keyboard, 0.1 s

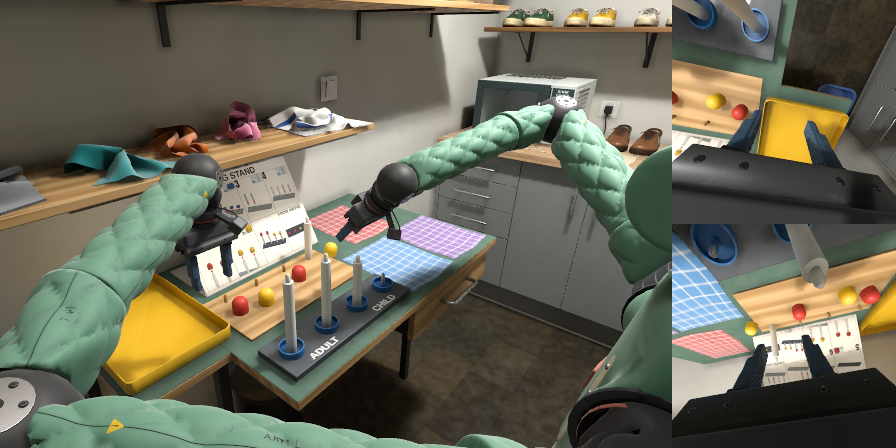R 31 463 959, -47 77 43, -67 0 -74, 49. L -247 453 734, 0 100 1, -68 1 -74, 60. Base. Camera 645, 0 42 91, 100 0 0

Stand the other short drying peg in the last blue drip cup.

R> a6 f5 w15
